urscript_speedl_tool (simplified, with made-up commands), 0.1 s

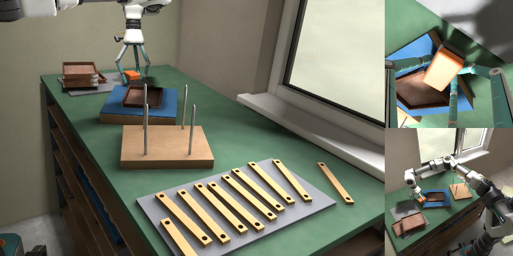R -196 431 1267, 7 97 -24, 83 7 55, 37, tips 0 -40 198, 4 16 193, -5 16 193. Base. Camera 1290, 4 44 90, 100 -8 0

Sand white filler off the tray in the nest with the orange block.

speedl(in_tool([-0.045, 0.081, 0.021, 0.00, 0.00, 0.00]), a=5)
rq_move(224)
set_thumb([0.000, 0.000, 0.000])
set_index([0.000, 0.000, 0.000])
set_middle([0.000, 0.000, 0.000])
set_base([0.000, 0.000, 0.00])
